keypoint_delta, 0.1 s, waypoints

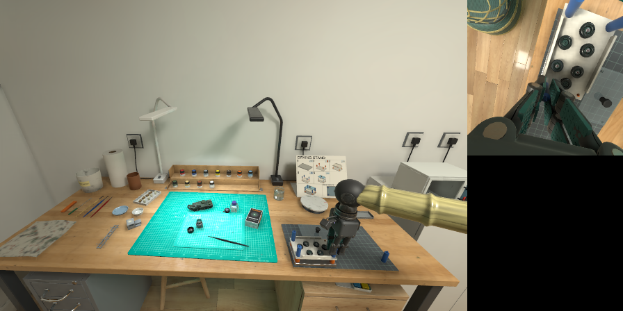R 366 556 479, 0 100 -2, 3 2 100, 10. Base. Camera 646, 0 38 93, 100 0 0

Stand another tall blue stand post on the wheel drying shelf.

R501504499499500511499499492 B500500500
